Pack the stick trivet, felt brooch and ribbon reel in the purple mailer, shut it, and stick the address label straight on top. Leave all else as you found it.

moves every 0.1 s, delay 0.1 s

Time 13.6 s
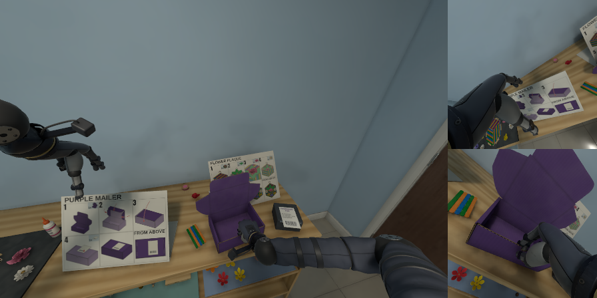C528 R522665347494597525477474594000t515539624i525550626m506553624r490540561l479539555e605600295 L409566327500600500530500404096t515512623i523394624m506394625r490460566l479461560e371555248

R514500494m499491495r500501497l500501498
R511499496
R507500497t503515495i497493497m499493496
Rt501505499i499498499m500498499r500499501l500499500
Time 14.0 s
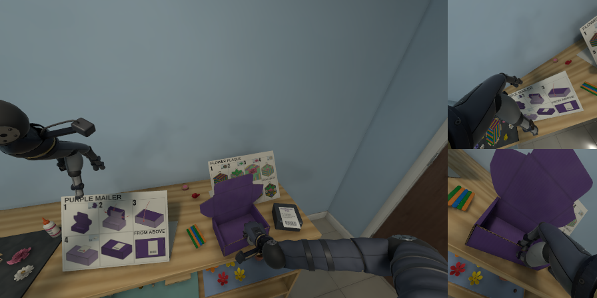C528 R527665345494597525477474594000t514539624i524550626m506553625r490541558l479540553e609597293 L409566327500600500530500404096t515512623i523394624m506394625r490460566l479461560e371555248

R501500500t500499500i500501500m500501500l500499501
Rt500498500i501502500m501502500
Rt500497500i500503500m500503500
Rt500496500i500504500m500504500
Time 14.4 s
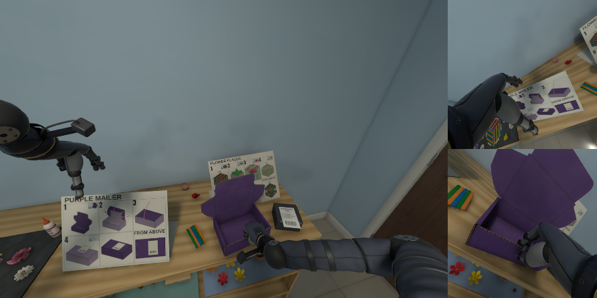C528 R527665345494597525477474594003t514536624i524552626m506555625r490540559l478539553e610596293 L409566327500600500530500404096t515512623i523394624m506394625r490460566l479461560e371555248

Rt501489500i500516501m500510501r500500503l501500502
Rt501492500i500513500l501499503
Rt501495500r500500503l500500505
Rm500503500r500500502
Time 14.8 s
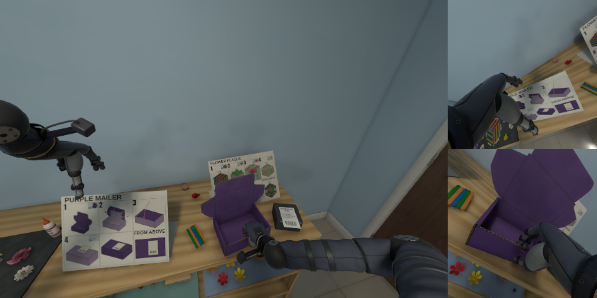C528 R527665345494597525477474594023t515527624i524565626m506565626r490540562l479539556e610596293 L409566327500600500530500404096t515512623i523394624m506394625r490460566l479461560e371555248

Rr500500502
Rr500500502
Rr500500502l501500501
hold
Rr500501501
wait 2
R500497499r500500501
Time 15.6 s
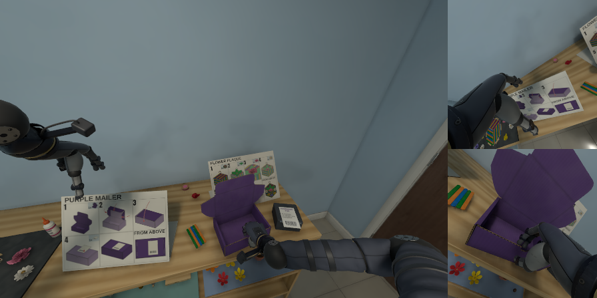C528 R527665345494597525477474594025t515527624i524567626m506567626r490540565l479539560e610596293 L409566327500600500530500404096t515512623i523394624m506394625r490460566l479461560e371555248

R500493498
R501488497
R502482497t500496500i500504500m500504500
R501473499t500488500i500512500m500512500
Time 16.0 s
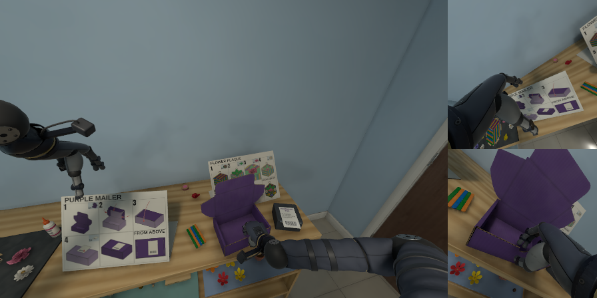C528 R527662344494597525477474594025t515527624i524567626m506567626r490540566l479539560e611595292 L409566327500600500530500404096t515512623i523394624m506394625r490460566l479461560e371555248

R500465501t500480500i500520500m500520500
R501458505499499500500
R500453508498498500500e507475506
R500450512497498499500
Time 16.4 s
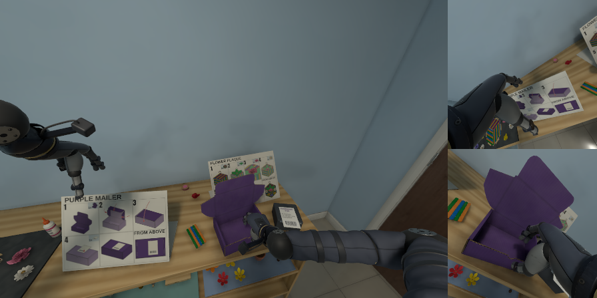C528 R528648345494597525477475594060t515510624i524585626m506585626r490540566l479539560e614589293 L409566327500600500530500404096t515512623i523394624m506394625r490460566l479461560e371555248

R499448515497498499500
R498447516498498499500
R499447517498498499500
R499450516498498500500
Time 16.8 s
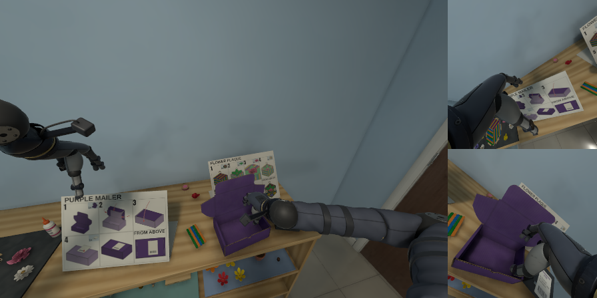C528 R527625350494598521474478594066t515506624i524587626m506587625r490540566l479539560e615579296 L409566327500600500530500404096t515512623i523394624m506394625r490460566l479461560e371555248

R499454515498499500500
R499461512498499499500
R500469509e495489508
R500479506499499500500e497490505
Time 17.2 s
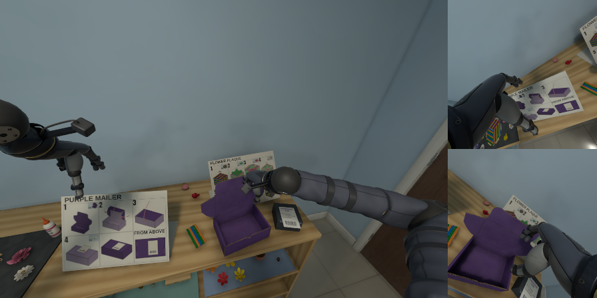C528 R527606356495598518472481594066t515506624i524587626m506587625r490540566l479539560e614573300 L409566327500600500530500404096t515512623i523394624m506394625r490460566l479461560e371555248

R500488504
R500495502
R500498500
hold
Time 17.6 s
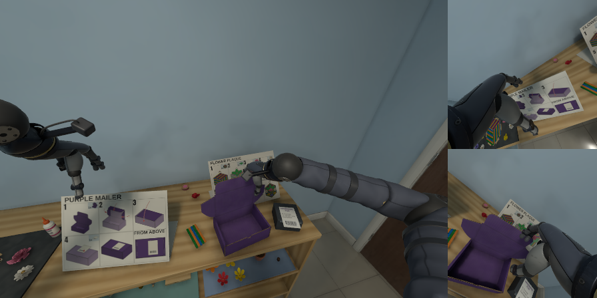C528 R527599358495598517471482594066t515506624i524587626m506587625r490540566l479539560e613570301 L409566327500600500530500404096t515512623i523394624m506394625r490460566l479461560e371555248

hold
B500500499
B500500491
B500500476
L502500501 B501500458
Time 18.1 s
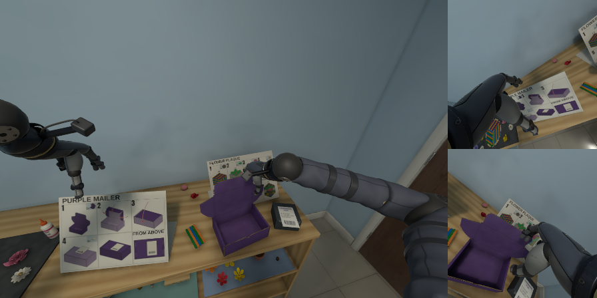C528 R527599358495598517471482594066t515506624i524587626m506587625r490540566l479539560e613570303 L409566327500600500530500404096t515512623i523394624m506394625r490460566l479461560e371555247

R503501500 B501500444
R504501501 B501500436
B501500432
L501499499 B501500434
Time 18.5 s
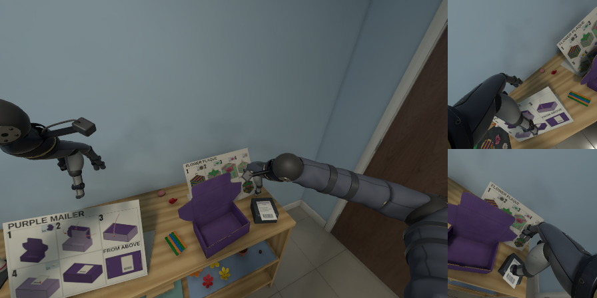C528 R527599358495598517471482594066t515506624i524587626m506587625r490540566l479539560e611570304 L409566327500600500530500404096t515512623i523394624m506394625r490460566l479461560e370555245

B501500440
B501500451
B501500466
R498500500 L498500499 B500500483
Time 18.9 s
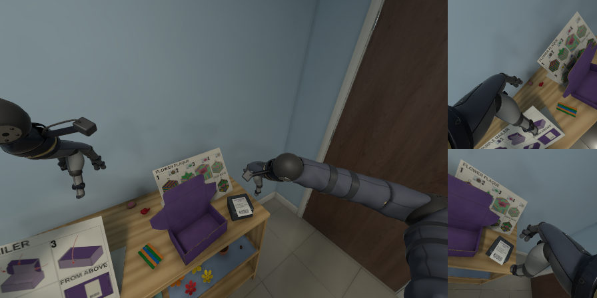C528 R527599358494598517471482594066t515506624i524587626m506587625r490540566l479539560e612570302 L409566327500600500530500404096t515512623i523394624m506394625r490460566l479461560e370555247

B502500492
R497499499 L497500498 B508500486
B516500472
R501502503 L501502504 B522499457
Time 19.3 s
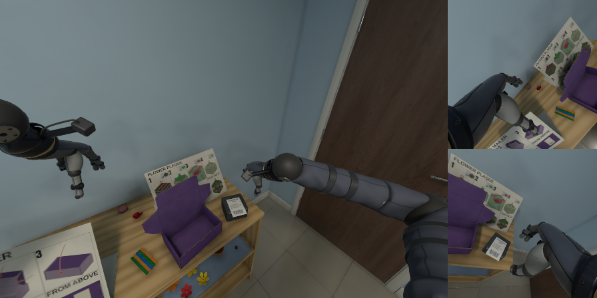C528 R527599359495598517471482594066t515506624i524587626m506587625r490540566l479539560e613570303 L409565327500600501530501405096t515512623i523394624m506394625r490460566l479461560e371556247

R503503505 B528499446
L504501505 B533498437
R502500500 B537498431
B539497426
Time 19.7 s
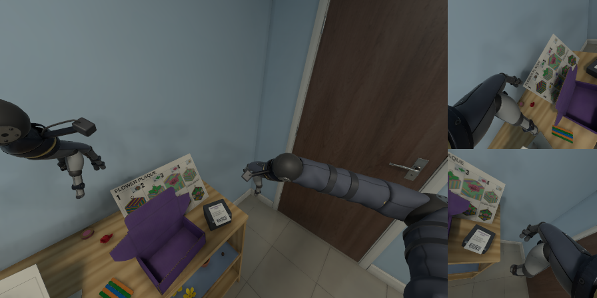C528 R527599358495598517471482594066t515506624i524587626m506587625r490540566l479539560e611570302 L409566327500600500529500404096t515512623i523394624m506394625r490460566l479461560e370555243

B539497426
B538497427
B537498432
B533498438
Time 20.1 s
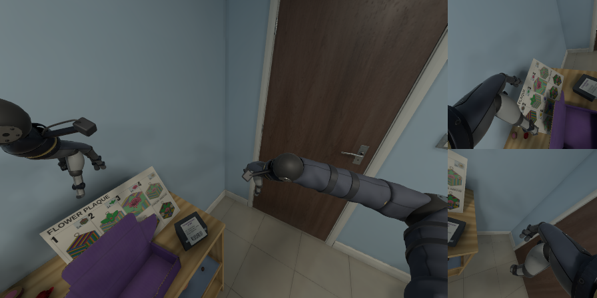C528 R528599358495598517471482594066t515506624i524587626m506587625r490540566l479539560e612570302 L409566327500600500530500404096t515512623i523394624m506394625r490460566l479461560e371555243

B528498446
R500499498 B523499457
L500498496 B516499472
R499499498 B508499485
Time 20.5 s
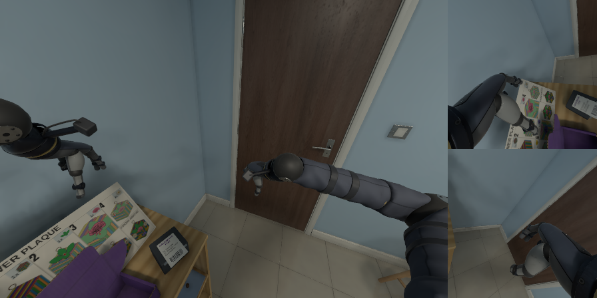C529 R527599358494598517471482594066t515506624i524587626m506587625r490540566l479539560e613570301 L409566327500600500530500404096t515512623i523394624m506394625r490460566l479461560e371555246

R497498498 L498499496
R498498497
hold
hold
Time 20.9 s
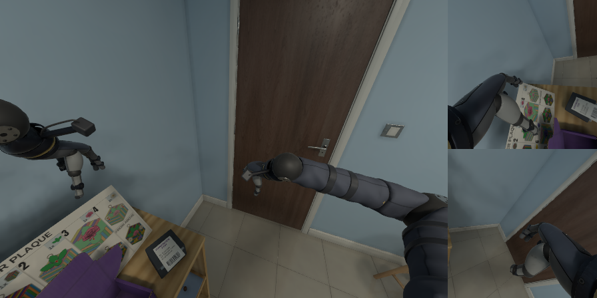C528 R527599358495598517471482594066t515506624i524587626m506587625r490540566l479539560e613570302 L409566327500600500530500404096t515512623i523394624m506394625r490460566l479461560e371555249

hold
L498501499500499500500t500496501i501507501m500504500 B500500500
L493502495500497500500t500488501i501515501m500512500
L486504489500494500500i500514501m500512500
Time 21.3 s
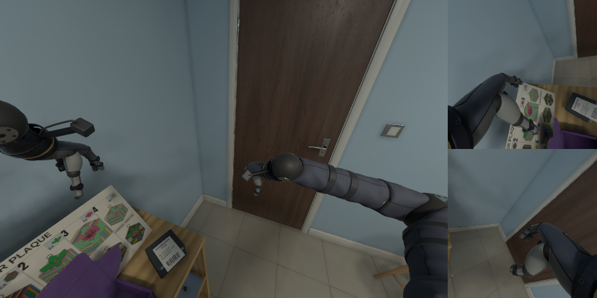C529 R527599358495598517471482594066t515506624i524587626m506587625r490540566l479539560e613570301 L408566326500600500531500405096t515510624i524399625m506396625r490460566l479461560e370555247

L480507484500491500500t500488500i500504500m500512500
L474510480500487500500t500495500i500503500m500505500
L468512477500485500500i500501500m500501500
L463512473500483500500t500493501i500505500m500503500r500500499l500500499
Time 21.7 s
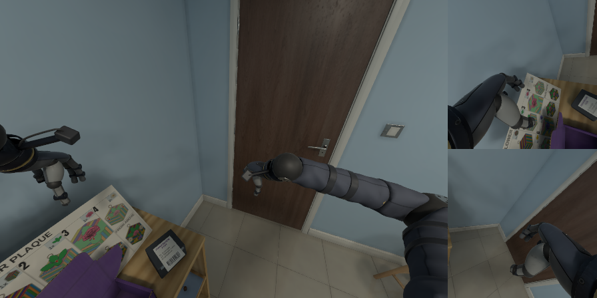C528 R527599358495598517471482594066t515506624i524587626m506587625r490540566l479539560e613570301 L399569319500600500545500411073t515497624i524409626m506409625r490460566l479461560e367557240

L461513470499481500500t500499500i500501500m500502500l501500500
L460514470499481500500t500495500i500501500m500503500
L460514471500481500500t500502500i500499500m501500500
L460514471500481500500
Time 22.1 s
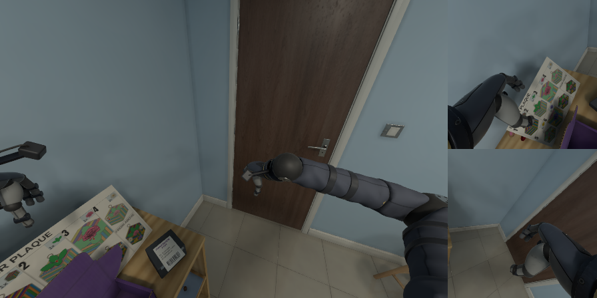C528 R527599358495598517471482594066t515506624i524587626m506587625r490540566l479539560e613570302 L382575307500600500568500427067t515493625i524412626m506411625r490460566l479461559e364559225

L460514471500481500500m500499500
L460514470499481500500
L460514470499481501500
L460514470500481501500
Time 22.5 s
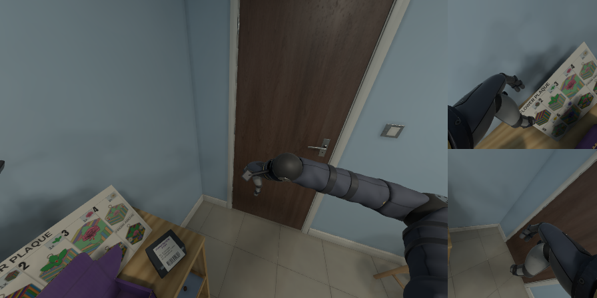C528 R527599358495598517471482594066t515506624i524587626m506587625r490540566l479539560e613570301 L364581294501600500586500449070t515496625i524411626m506411625r490460566l479461559e363560210

L460514471500481500500
L460514471500481500500
L460514471500481500500
L460514470499481501500
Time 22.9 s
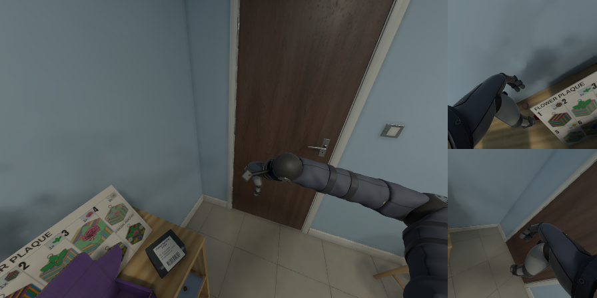C528 R527599358495598517471482594066t515506624i524587626m506587625r490540566l479539560e613570301 L347588281500600500597500475070t515496625i524411626m506410625r490460566l479461559e364559197

L460514470499481501500
L460514471500481500500
L460514471500481500500
L460514470500481501500
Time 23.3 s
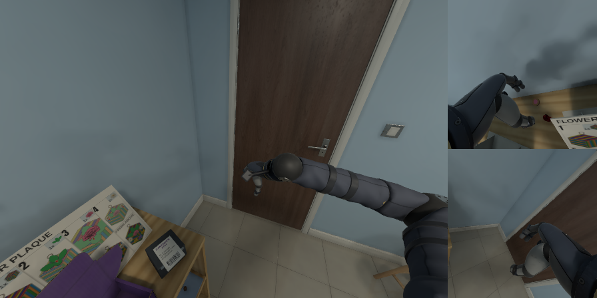C528 R527599358495598517471482594066t515506624i524587626m506587625r490540566l479539560e613570301 L329594268501600500600499504070t515496625i524411626m506410625r490460566l479461559e366557190

L461514470500481501500
L462516472500481500500
L465519474500483500500
L470524479500486501500
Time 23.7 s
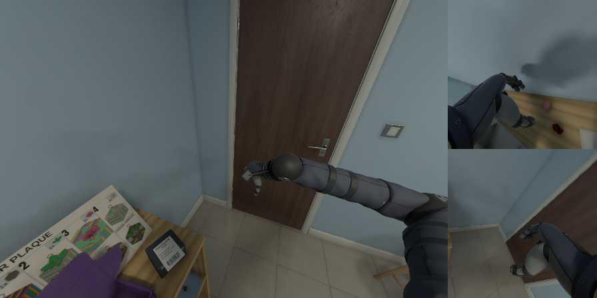C528 R527599358495598517471482594066t515506624i524587626m506587625r490540566l479539560e613570302 L312601256501600500595499532070t515496625i524411626m506410625r490460566l479461559e366556188

L477530483499489501500
L484538488499492500500
L490544493500495500500
L495550496
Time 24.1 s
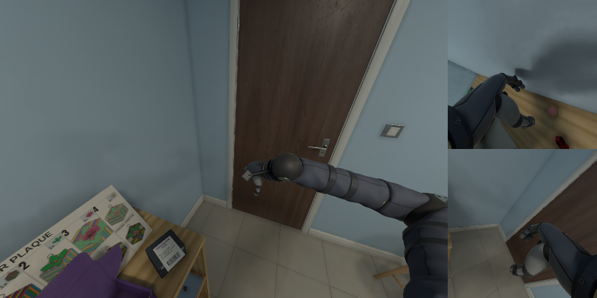C528 R527599358495598517471482594066t515506624i524587626m506587625r490540566l479539560e613570301 L303615249501600500589499546070t515496625i524411626m506410625r490460566l479461559e366558190

L499554499500499501500
L501555500
L501554500
L500551500
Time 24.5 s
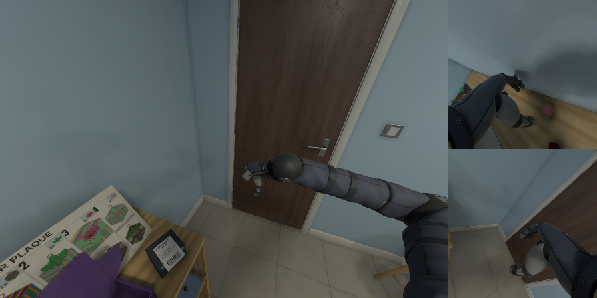C528 R527599358495598517471482594066t515506624i524587626m506587625r490540566l479539560e613570301 L303639248500600500588500547070t515496625i524411626m506410625r490460566l479461559e365562194

L500547500e498513516
L500539500e498511517
L500529501
L501520500
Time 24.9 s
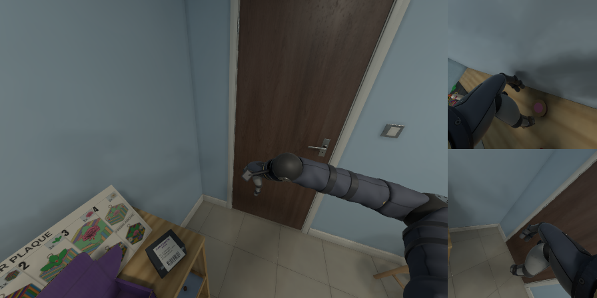C528 R527599358495598517471482594066t515506624i524587626m506587625r490540566l479539560e613570301 L303657248500600500588500547070t515496625i524411626m506410625r490460566l479461559e364568201

L501511499
L501505499
L500501499
hold
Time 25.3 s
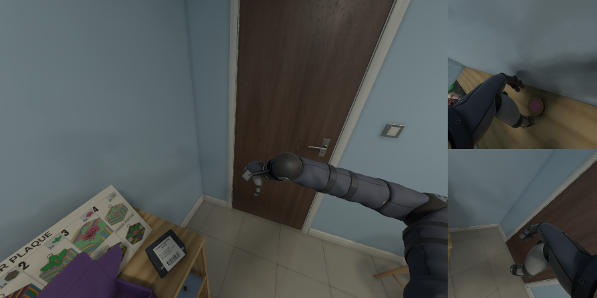C528 R527599358495598517471482594066t515506624i524587626m506587625r490540566l479539560e613570302 L303662248500600500588500547070t515496625i524411626m506410625r490460566l479461559e364570204

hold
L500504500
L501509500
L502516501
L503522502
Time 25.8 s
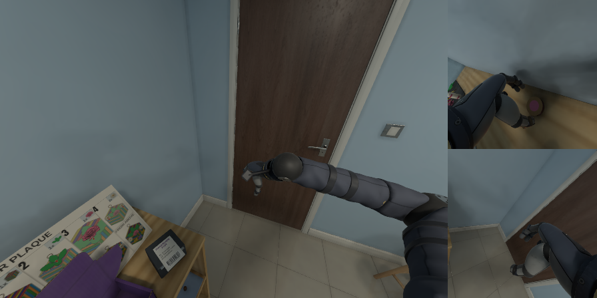C528 R527599358495598517471482594066t515506624i524587626m506587625r490540566l479539560e613570302 L303665248500600500588500547070t515496625i524411626m506410625r490460566l479461559e364571205

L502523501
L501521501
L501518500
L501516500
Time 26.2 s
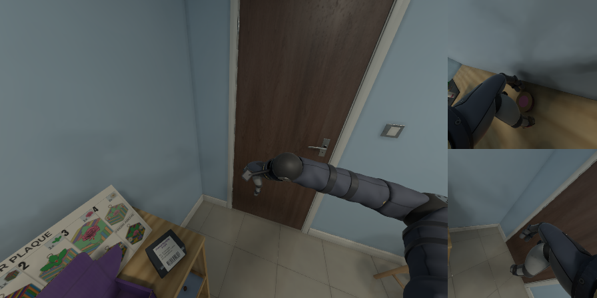C528 R527599358495598517471482594066t515506624i524587626m506587625r490540566l479539560e613570301 L304674249500600500588500547070t515496625i524411626m506410625r490460566l479461559e365576209

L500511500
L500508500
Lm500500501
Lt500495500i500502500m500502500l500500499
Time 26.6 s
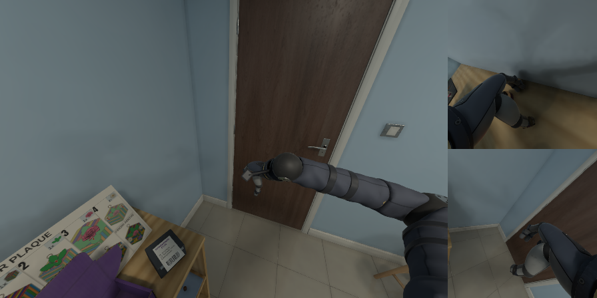C528 R527599358494598517471482594066t515506624i524587626m506587625r490540566l479539560e612570302 L303677249499600500588500547070t515496625i524411626m506411625r490460566l479461560e364579211

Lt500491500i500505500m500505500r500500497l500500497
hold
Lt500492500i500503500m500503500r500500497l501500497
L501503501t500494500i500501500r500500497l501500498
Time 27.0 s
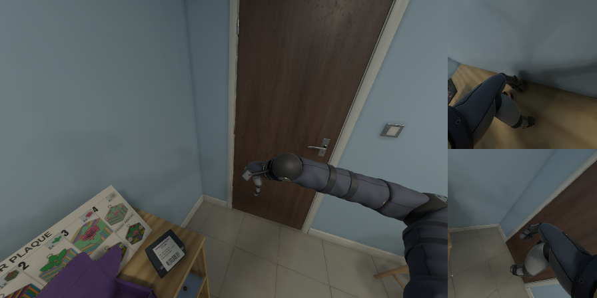C528 R527599358494598517471482594066t515506624i524587626m506587625r490540566l479539560e612570302 L303677249500600500588500547067t515495625i524413625m506413625r490460563l479461557e364579211

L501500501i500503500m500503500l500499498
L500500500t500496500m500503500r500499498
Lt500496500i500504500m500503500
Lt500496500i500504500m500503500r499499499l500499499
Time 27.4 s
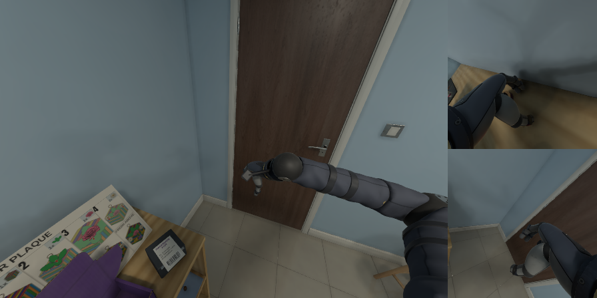C528 R527599358495598517471482594066t515506624i524587626m506587625r490540566l479539560e613570301 L304677249500600500588500547061t515491624i524414625m506416625r491459560l479460555e365578211

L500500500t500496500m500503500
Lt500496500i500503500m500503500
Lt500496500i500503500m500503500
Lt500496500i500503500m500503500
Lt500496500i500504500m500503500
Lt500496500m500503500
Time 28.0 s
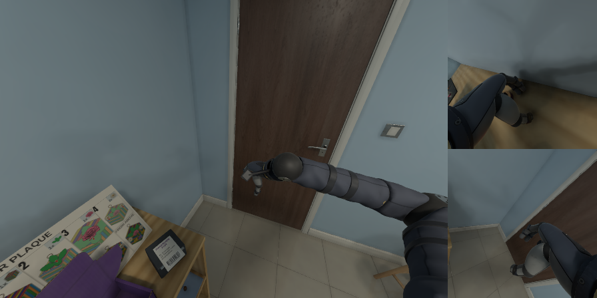C528 R527599358495598517471482594066t515506624i524587626m506587625r490540566l479539560e613570302 L304677249500600500588500547050t515486625i524420625m506421625r490459560l478459554e365578211

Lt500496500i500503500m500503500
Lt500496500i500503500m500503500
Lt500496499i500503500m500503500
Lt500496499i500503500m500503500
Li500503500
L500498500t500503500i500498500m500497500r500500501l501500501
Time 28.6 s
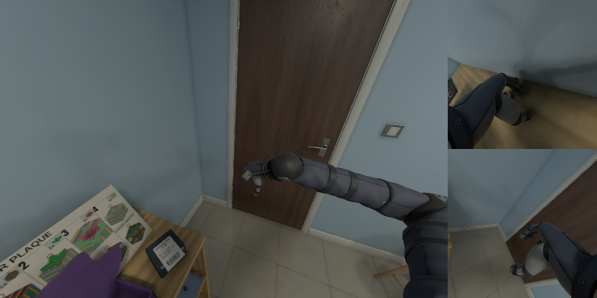C528 R527599358495598517471482594066t515506624i524587626m506587625r490540566l479539560e613570302 L304677249500600500588500547039t515480624i524425625m506426625r490459560l478459554e365578211

L500495500t500511501i500491500m500489501r500501504l501502503
L500490499t500516501i500486500m500485501r500501505l500501503
L500487496i500488500m500488500r500501505
L500483490r500500502l500500502
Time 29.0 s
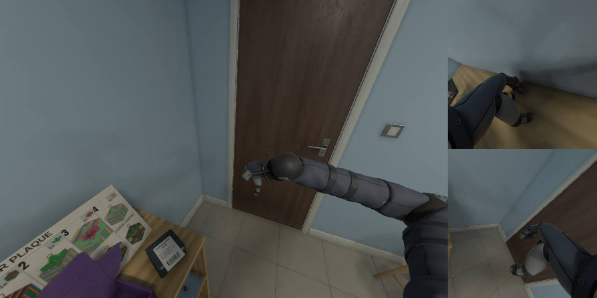C528 R527599358495598517471482594066t515506624i524587626m506587625r490540566l479539560e613570301 L304675249500600500588500547056t515488625i524417626m506417626r490460563l479461556e365577210

L499480483r500500502
L499480478r500500501l500500502
L499481475
L499485475
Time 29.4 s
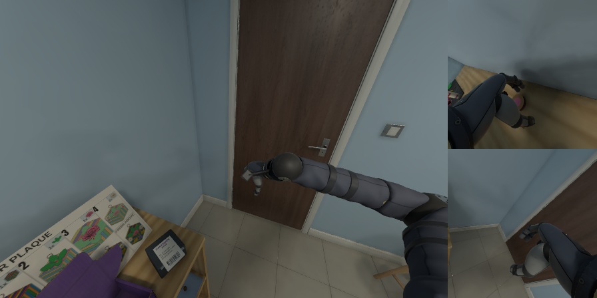C528 R527599358495598517471482594066t515506624i524587626m506587625r490540566l479539560e613570301 L303667242500600500588500547070t515495625i524411626m506411625r490460566l478461558e364570202

L499489478l501500501
L499494484
L499497490
L500498495
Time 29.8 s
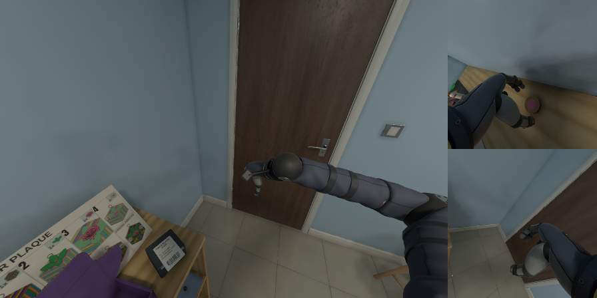C528 R527599358495598517471482594066t515506624i524587626m506587625r490540566l479539560e613570302 L303662233500600500588500547070t515496625i524411626m506411625r490460566l479461560e365564194

hold
L500500500
hold
L500501500
L500506500
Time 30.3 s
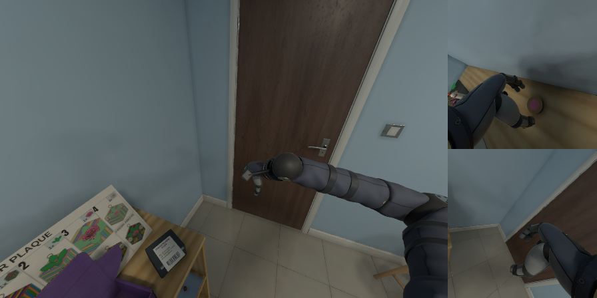C528 R527599358495598517471482594066t515506624i524587626m506587625r490540566l479539560e613570302 L303662232500600500588500547070t515496625i524411626m506411625r490460566l479461560e365564194

L500512499
L500519498
L500524497
L500525499
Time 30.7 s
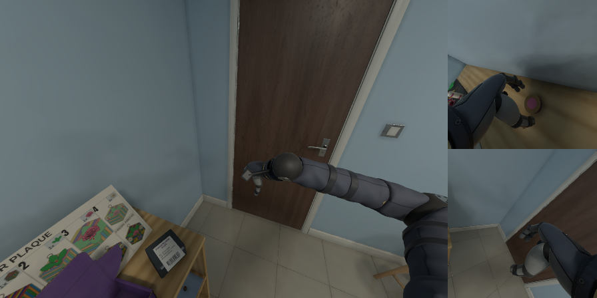C528 R527599358495598517471482594066t515506624i524587626m506587625r490540566l479539560e613570302 L303668231500600500588500547070t515496625i524411626m506411625r490460566l479461560e365566196

L500522499
L500516500
L500510500
L500504499
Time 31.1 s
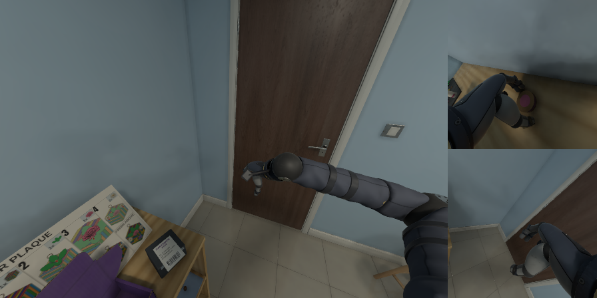C528 R527599358495598517471482594066t515506624i524587626m506587625r490540566l479539560e613570301 L303676231500600500588500547070t515496625i524411626m506411625r490460566l479461560e365572200

hold
hold
L500500500t500497500i500504500m500504500
Lt500489500i500511500m500512500
Li500511500m500512500
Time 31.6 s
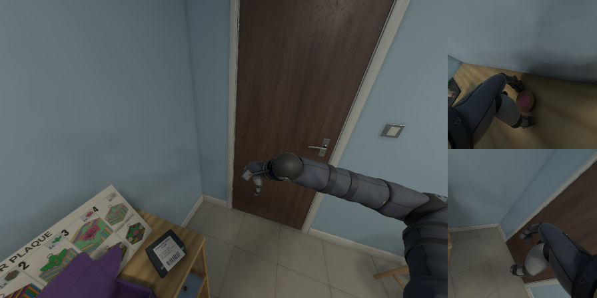C528 R527599358495598517471482594066t515506624i524587626m506587625r490540566l479539560e613570302 L303677231500600500588500547066t515494625i524413626m506413625r490460566l479461560e365573201

Lt500490500i500506500m500505500
Lt500498500i500505500m500504500
Lt500497500
Lt500499500i500502500m500502500r500500499l500500499
Lt500496499r500500497l500500497
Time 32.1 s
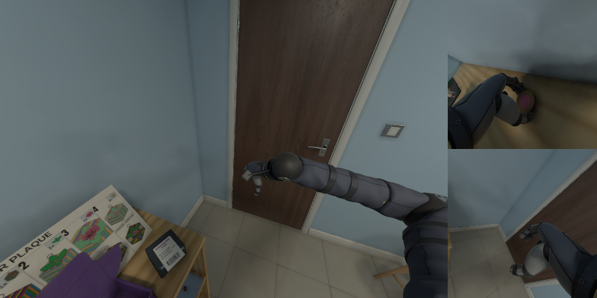C528 R527599358495598517471482594066t515506624i524587626m506587625r490540566l479539560e613570302 L303677231500600500588500547048t515486625i524423626m506423625r490460566l479461560e365573201

Lt500494499i499503499m500503499
Lr500500497
Li499504500r500500497l500500498
hold
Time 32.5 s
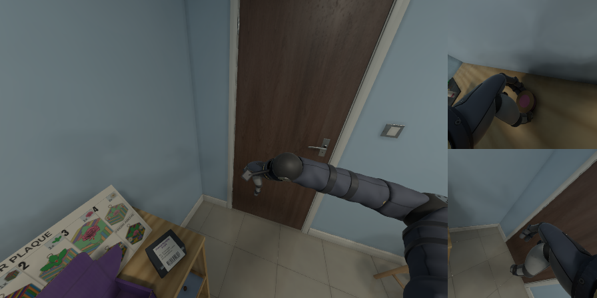C528 R527599358495598517471482594066t515506624i524587626m506587625r490540566l479539560e613570301 L303677231500600500588500547047t515485624i524423625m506424625r490460563l479460557e365573201

hold
L500498500r500499499l500499499
L500495500
L500489500
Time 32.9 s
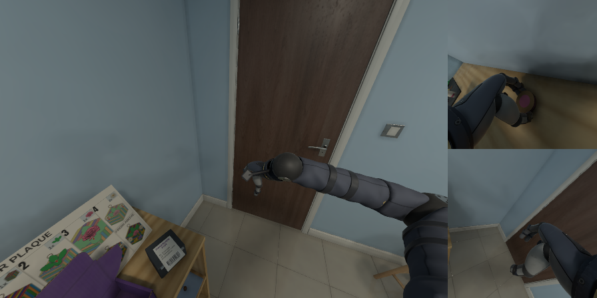C528 R527599358495598517471482594066t515506624i524587626m506587625r490540566l479539560e613570301 L303676231500600500588500547047t515485624i523423626m506424625r490460561l478460555e365572200

L500482500500501500500
L500473500500503500500r500499499
L501466500500505500500
L500459499501507501500
